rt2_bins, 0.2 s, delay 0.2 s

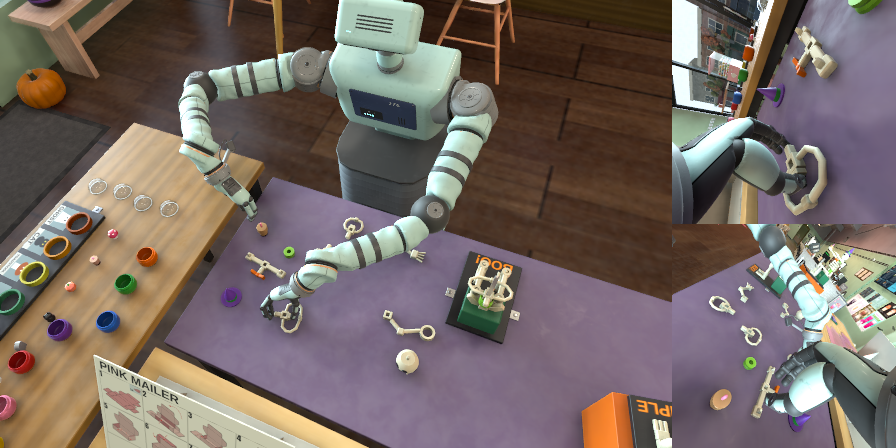R 547 -219 150, 0 0 -100, 34 94 0, 21, tips 13 23 105, 18 57 106, 4 56 105. L 720 -47 15, 39 8 -92, -31 95 -5, 40, tips 13 -16 105, 19 -67 106, 3 -71 105. Base. Camera 1064 336 1098, -49 -28 -82, -41 91 -7

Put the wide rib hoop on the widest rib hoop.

0 128 128 128 128 128 128 187 128 128 128 128 128 128 128 128 128 128 128 137 128 128 129 177 128 128 128 128 128 128 128 128 128 128 128 128
